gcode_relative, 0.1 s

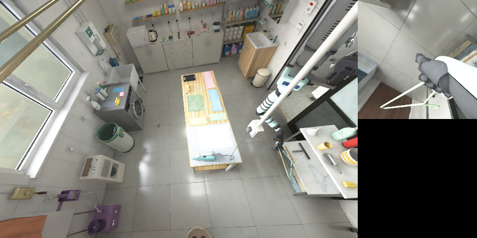R 355 -198 814, 67 -72 -17, -5 18 -98, 0, tips 54 100 78, 22 53 78, 5 52 81, -12 52 76, -29 49 71. Base. Camera -141 -1134 2382, -42 33 -84, 77 62 -14

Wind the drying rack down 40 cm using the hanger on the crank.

G91 G1 X15.6 Y-3.2 Z10.0 A0.7 B-0.6 C0.0 S0.0
